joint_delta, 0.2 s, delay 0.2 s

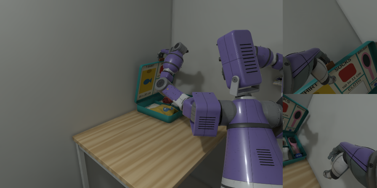R joints 162 27 -83 108 75 -99 83, 524 -33 293, 25 -2 -97, 96 -10 25, 41, tips 15 19 124, 21 75 126, 4 75 125, -13 76 122. L joints 133 38 -46 78 15 -96 45, 689 377 367, 46 32 -83, -62 -55 -56, 39, tips 15 -21 124, 21 -75 125, 4 -74 125, -13 -73 122. Torso joints 245. Base. Camera -707 374 581, 94 12 -33, 12 -99 -2

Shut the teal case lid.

R500500500500500500500501t500500500i500500500m500500500r500500500 L442546541666554465510496t499499501i500503501m500503500r500500499
